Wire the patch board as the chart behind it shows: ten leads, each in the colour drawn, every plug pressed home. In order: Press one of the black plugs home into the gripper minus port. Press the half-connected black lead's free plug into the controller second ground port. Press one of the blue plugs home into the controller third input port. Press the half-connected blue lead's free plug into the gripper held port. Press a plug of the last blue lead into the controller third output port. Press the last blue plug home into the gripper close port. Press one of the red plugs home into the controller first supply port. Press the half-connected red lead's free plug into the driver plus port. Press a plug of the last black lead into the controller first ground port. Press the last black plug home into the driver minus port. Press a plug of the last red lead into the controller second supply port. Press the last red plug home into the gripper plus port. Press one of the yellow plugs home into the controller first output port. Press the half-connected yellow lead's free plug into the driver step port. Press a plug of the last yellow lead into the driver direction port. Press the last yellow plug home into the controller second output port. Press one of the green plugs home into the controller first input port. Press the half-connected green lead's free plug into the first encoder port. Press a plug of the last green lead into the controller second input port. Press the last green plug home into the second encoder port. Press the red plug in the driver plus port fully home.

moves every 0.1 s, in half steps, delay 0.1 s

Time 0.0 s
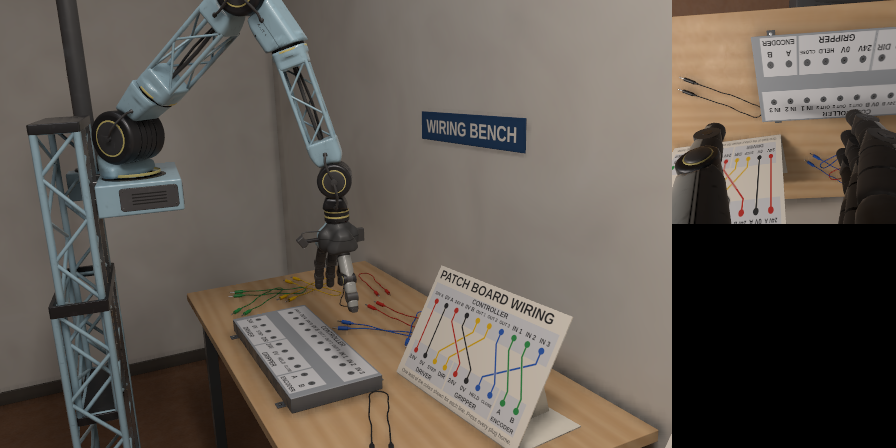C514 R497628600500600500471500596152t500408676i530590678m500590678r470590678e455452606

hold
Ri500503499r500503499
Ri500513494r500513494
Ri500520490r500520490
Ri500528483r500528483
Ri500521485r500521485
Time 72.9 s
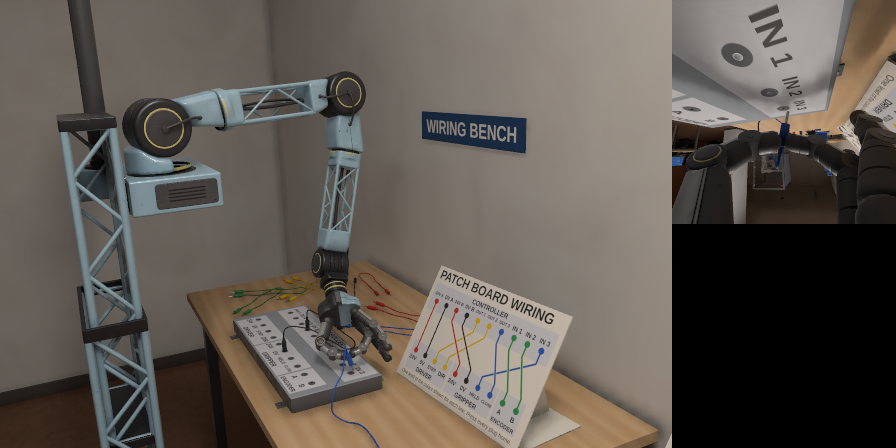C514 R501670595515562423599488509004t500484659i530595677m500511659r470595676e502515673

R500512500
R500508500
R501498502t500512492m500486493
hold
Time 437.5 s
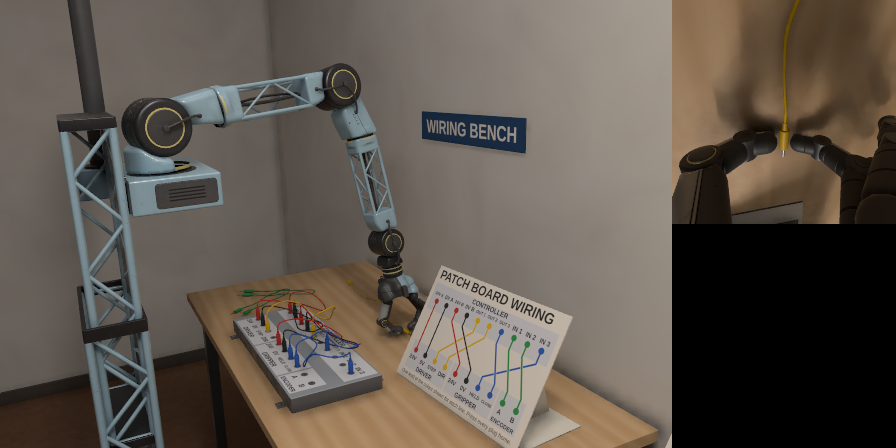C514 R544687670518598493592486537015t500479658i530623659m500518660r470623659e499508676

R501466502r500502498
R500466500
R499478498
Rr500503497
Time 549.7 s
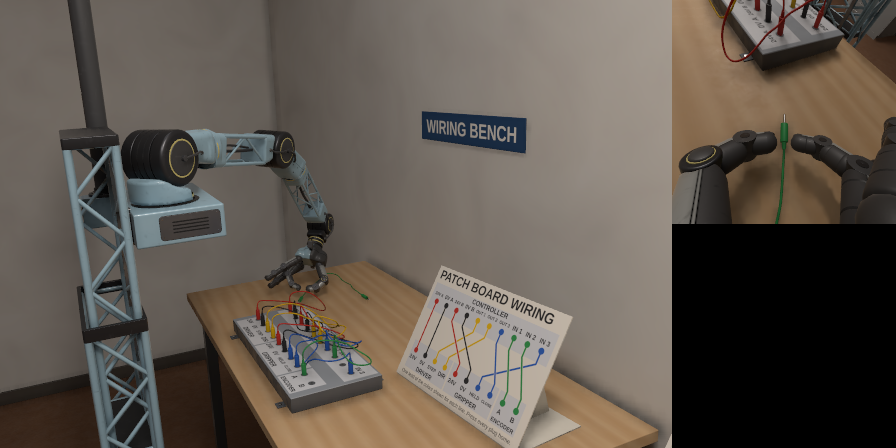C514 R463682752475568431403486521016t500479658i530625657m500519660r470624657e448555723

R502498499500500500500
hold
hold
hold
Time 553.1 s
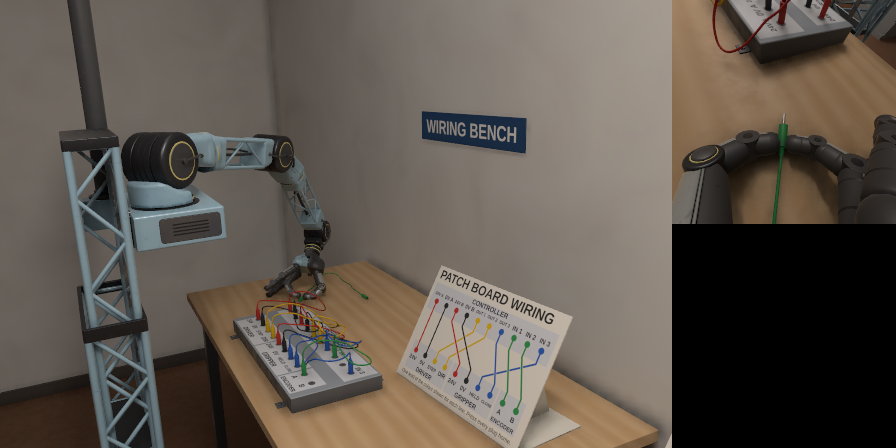C514 R461687750477568430403486518005t500483657i530617664m500512657r470621660e447558723

R499496498t500511494i500492505m500485492r500492506
R498486496t500512494i500493505m500484492
R499470498i500495503r500492506
R500458500i500496502m500483490r500492505
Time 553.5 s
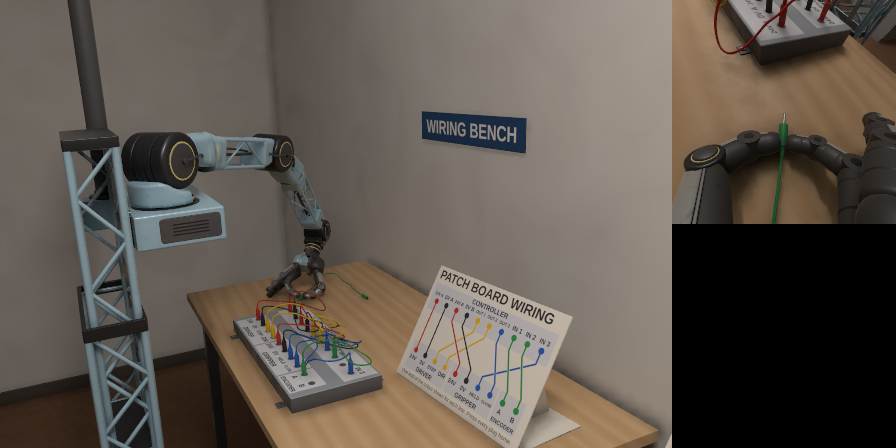C514 R461686749477568430403486518005t500484658i530607671m500512659r470613666e447555723

R501454502t500511494i500499500m500484491r500492505
R500460500t500507495i500497501m500489494r500492505
R500476500t500505497i500495502m500492496r500492505
Rr500491504
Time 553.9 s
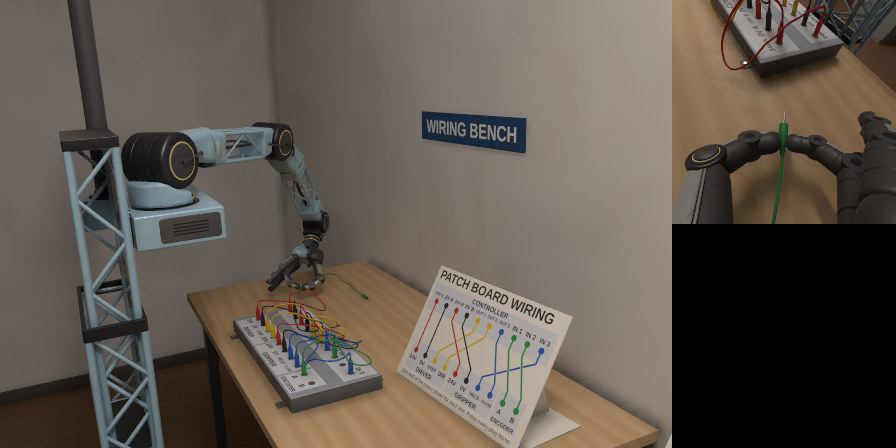C514 R461678749478568430402486517004t500484658i530603672m500512659r470605671e447548724

Ri500495502r500494503
R500500500i500495502r500496502
Rr500497501
hold
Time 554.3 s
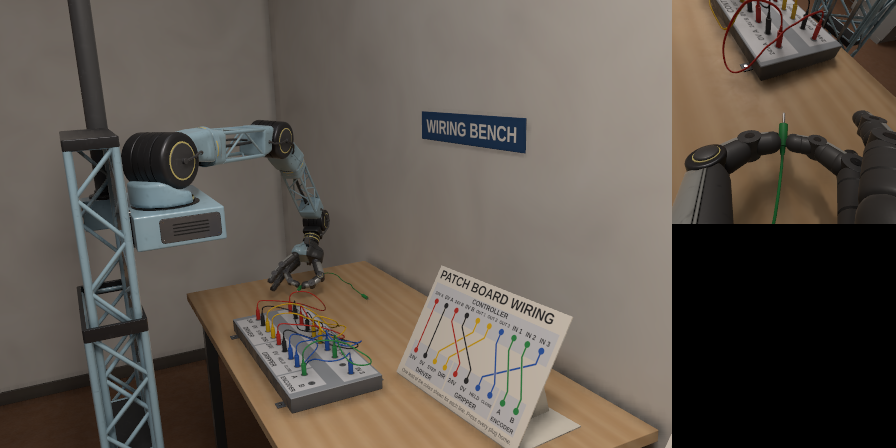C514 R461677749478568430403486518004t500484658i530596676m500512659r470597676e448547724

R500486500t500507496m500490495
R500466500m500489494
R502436499502502499500t500508496m500488494
R505410496502504499500t500508495
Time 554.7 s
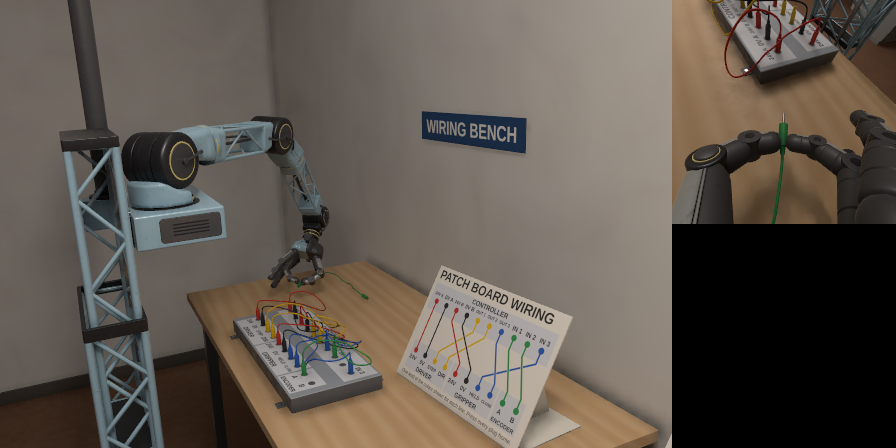C514 R461672749478568430402486518004t500484658i530595676m500512659r470594676e448544724

R511388495504508500500t500509495m500487493
R518376490504512500500t500511494m500484491e515382474
R535384476509524496500t500513492m500481488
R560406457515538494500t500515491m500479486
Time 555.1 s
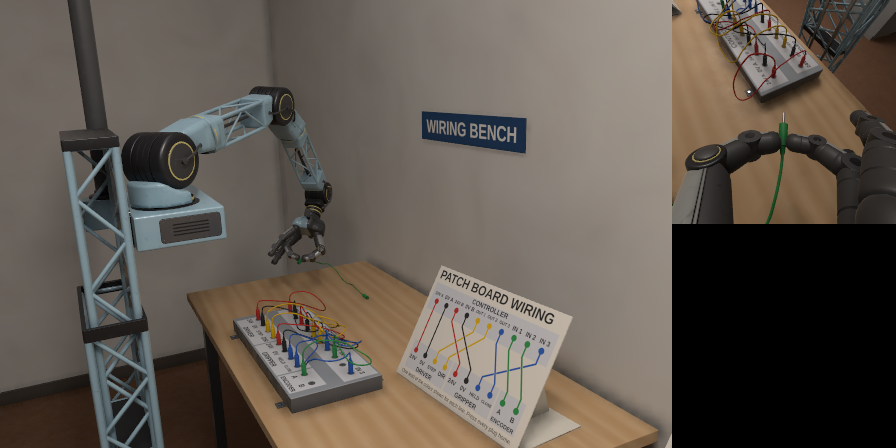C514 R464646747473572436404487526004t500484658i530595676m500512660r470594676e452514717

R585428439520550491500t500517489m500475483
R601446426523558488500
R606462417523564482500e566396395
R606474413521566478500e554408398
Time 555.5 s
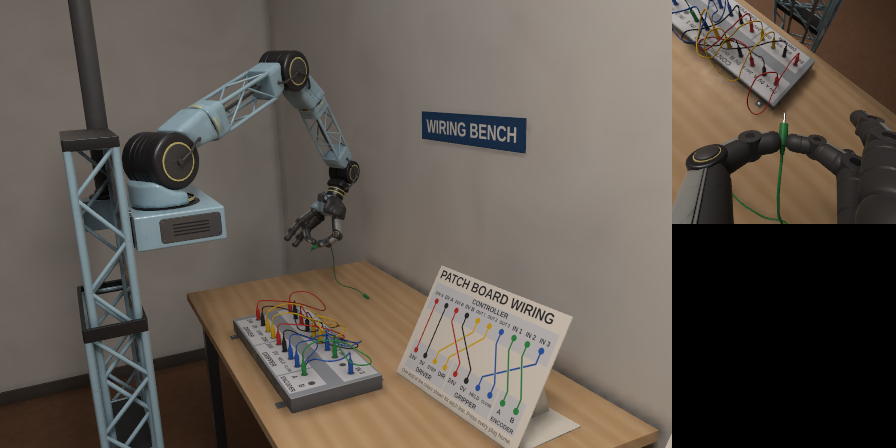C514 R480635735461582458417489555004t500485659i530595676m500512660r470594676e463496703

R604482409520564476500e545420402
R603488405517564473500e535428409
R598490403511564471500e521436419
R590490400508564468500e508440429
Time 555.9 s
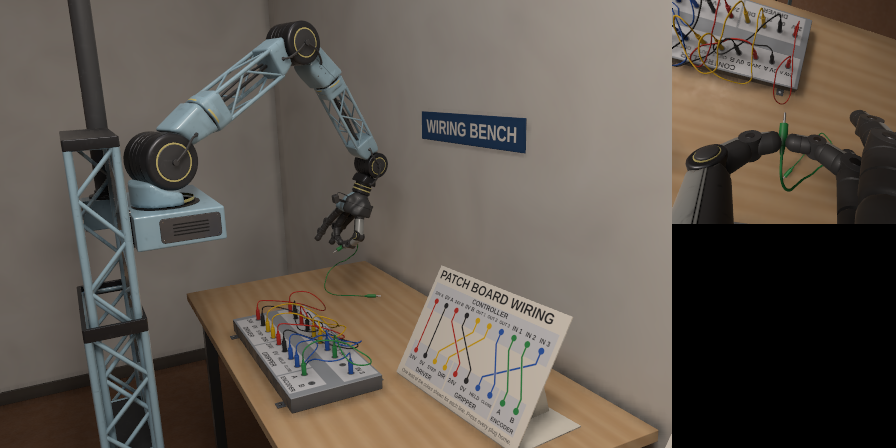C514 R504632714466594491455493589004t500485659i530595676m500512660r470594676e473476679

R582492397503566466500e495446443
R575494396497566464500e484452463
R563496394491564465500e473462488
R546498395487562464500
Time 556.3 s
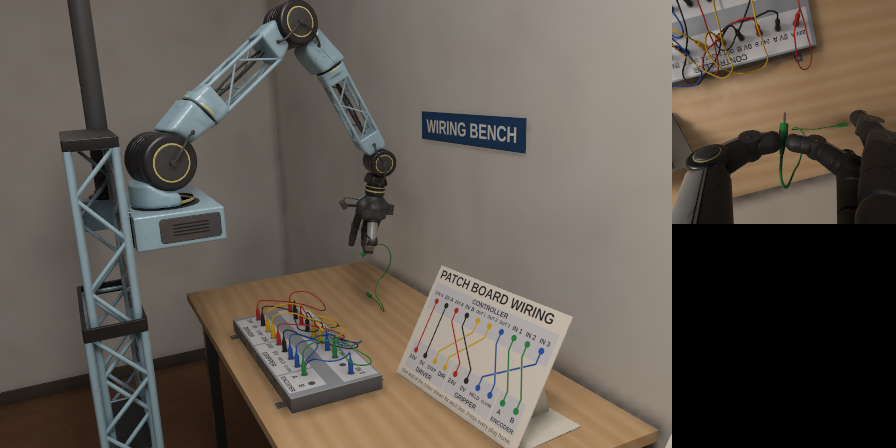C514 R521632691488599501502499600004t500485659i530595676m500512660r470594676e471466670

R531500395482560464500
R518502396478558464500
R508502398474554465500
R499504398470552467500e435528591
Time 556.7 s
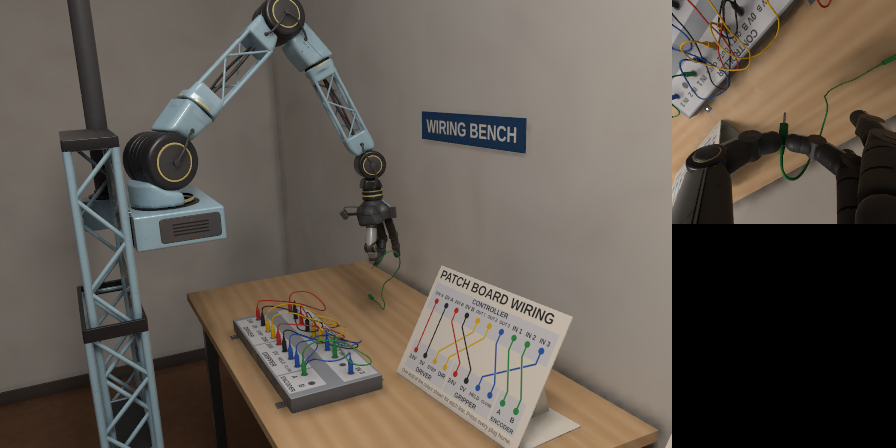C514 R526632671508599490540506591004t500485659i530595676m500512660r470594676e464464675

R490504397469552468500e439544596
R481506395468550470500e438560603
R471508397467546473500
R462512397466546478500
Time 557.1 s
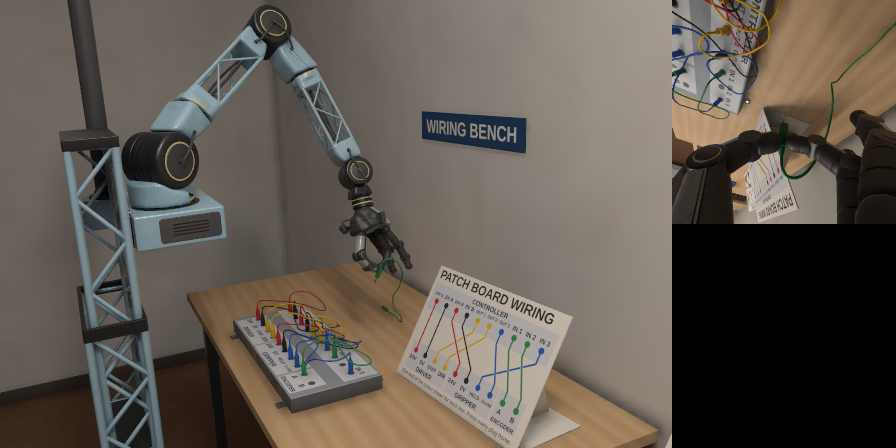C514 R523633649519592465573510568004t500485659i530595676m500512660r470594676e454470692

R454514394467546479500e453608599
R448522390467546479500e473608579
R443532389470544480500e482620573
R438546396473542483500
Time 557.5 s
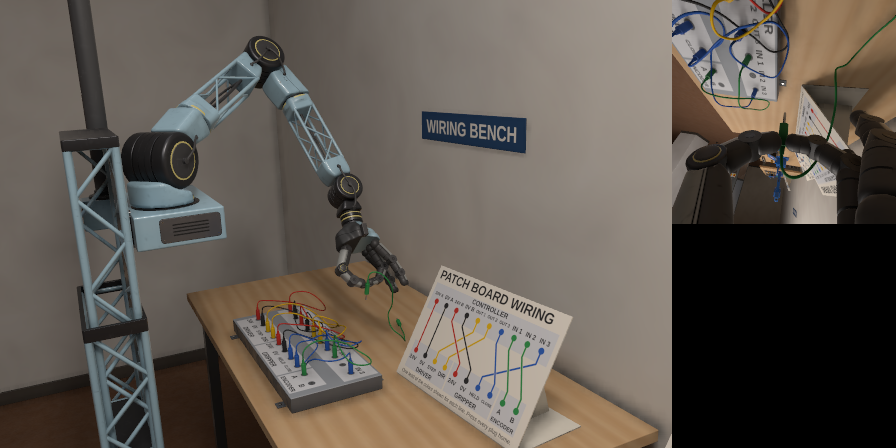C514 R513637625515579441593509536004t500485659i530595676m500512660r470594676e446489710

R433560407478538485500
R442576427485526487500
R457590451492516491500
R472586475497508493500
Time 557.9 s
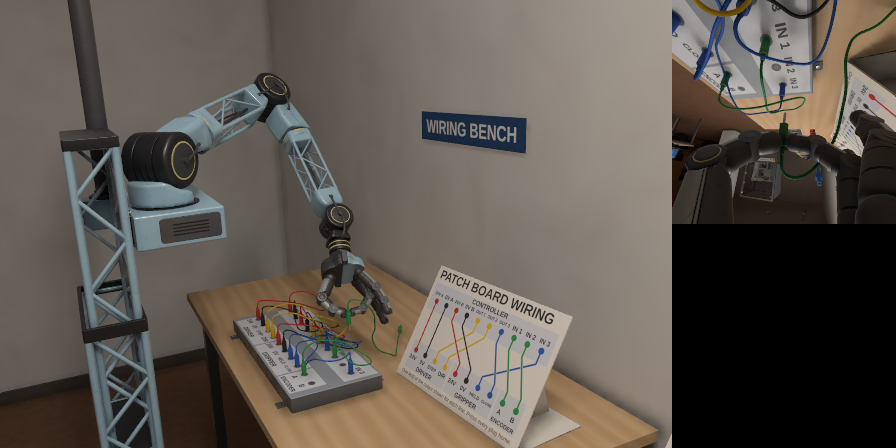C514 R500650607507570428599502512004t500485659i530595676m500512660r470594676e447515720

R486574489498504496500
R493554494
R497534497
R498518501t500518489m500475484
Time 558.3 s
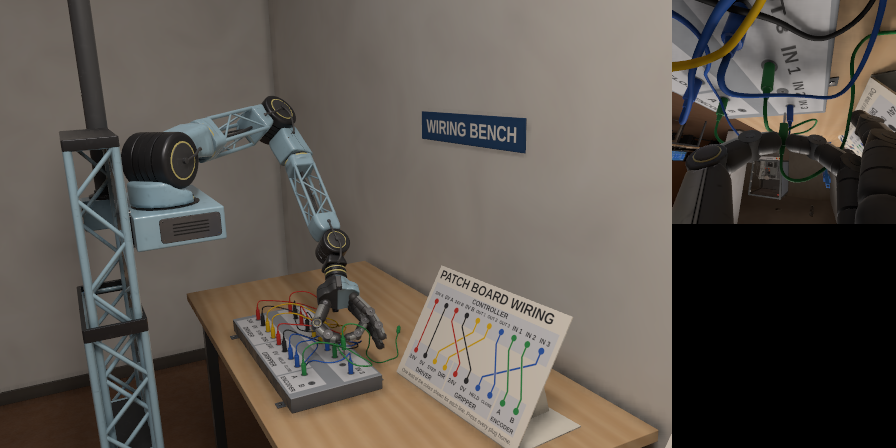C514 R497664605507568427600500509004t500485659i530595676m500512660r470594676e450532722

Rt500514491i500498501m500480488r500498501
R500500500502500499500t500511493i500495502m500485492r500496502
Rt500510494i500497501m500487493r500497501
Ri500499500r500500501
